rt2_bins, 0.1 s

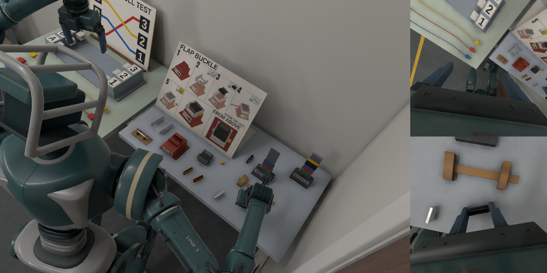R 222 -527 20, 27 0 -96, 1 -100 0, 44. L 433 145 361, 0 0 -100, 0 -100 0, 110. Base. Camera -277 -399 1011, 60 9 -80, 28 -95 11

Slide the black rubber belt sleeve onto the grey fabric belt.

0 128 128 134 128 128 128 160 128 128 128 128 128 128 0 128 128 128
